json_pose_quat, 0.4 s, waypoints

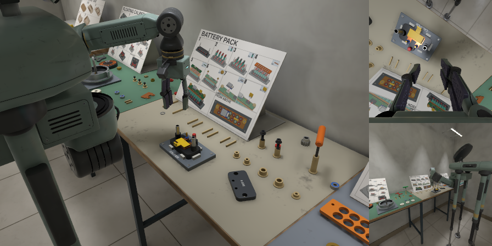R 543 123 140, 0 0 -100, -50 87 0, 47. Base. Camera 87 -585 572, 48 71 -52, 81 -59 -5
{"arm": {"position": [0.543, 0.123, 0.140], "rotation": [0.000, -0.257, 0.966, -0.001], "gripper": 0.047}, "base": [0.000, 0.000, 0.000]}

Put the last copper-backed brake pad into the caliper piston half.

{"arm": {"position": [0.559, 0.224, 0.140], "rotation": [-0.001, -0.629, 0.777, 0.001], "gripper": 0.059}}
